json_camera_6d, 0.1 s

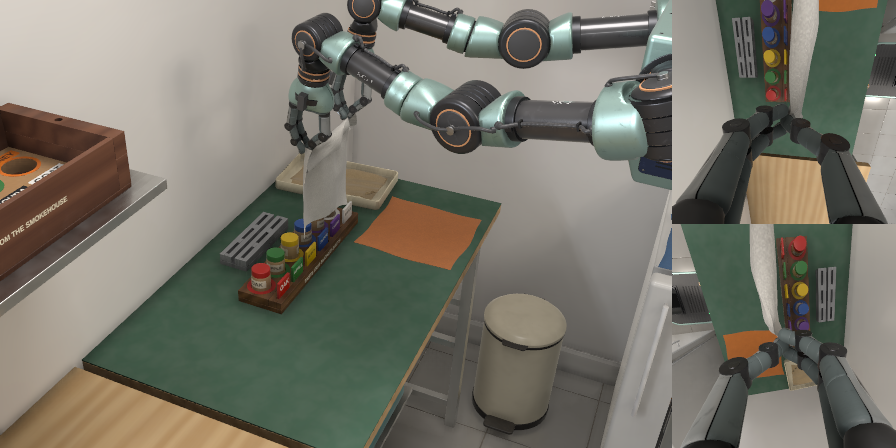R 24 -239 1707, -16 85 49, -88 -36 33, 0, tips 0 -3 146, 12 2 146, -12 5 147. L -57 -157 1573, -11 74 66, 87 39 -30, 0, tips 0 5 146, 12 -3 148, -12 -2 147. Base. Camera 1106, 2 -84 -54
{"right": {"position": [0.024, -0.239, 1.707], "rotation": [-0.455, 0.378, -0.806, -0.875, -0.356, 0.327], "gripper": 0.000, "thumb": [0.000, -0.003, 0.146], "index": [0.012, 0.002, 0.146], "middle": [-0.012, 0.005, 0.147]}, "left": {"position": [-0.057, -0.157, 1.573], "rotation": [0.485, -0.543, 0.685, 0.868, 0.395, -0.302], "gripper": 0.000, "thumb": [0.000, 0.005, 0.146], "index": [0.012, -0.003, 0.148], "middle": [-0.012, -0.002, 0.147]}, "base": [0.000, 0.000, 0.000]}

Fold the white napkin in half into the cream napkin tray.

{"right": {"position": [0.023, -0.239, 1.710], "rotation": [-0.448, 0.381, -0.809, -0.879, -0.351, 0.322], "gripper": 0.000, "thumb": [0.000, 0.019, 0.133], "index": [0.012, -0.013, 0.138], "middle": [-0.012, -0.014, 0.138]}, "left": {"position": [-0.059, -0.156, 1.576], "rotation": [0.484, -0.542, 0.687, 0.869, 0.390, -0.304], "gripper": 0.000, "thumb": [0.000, -0.018, 0.132], "index": [0.012, 0.016, 0.137], "middle": [-0.012, 0.015, 0.138]}, "base": [-0.018, -0.002, 0.029]}
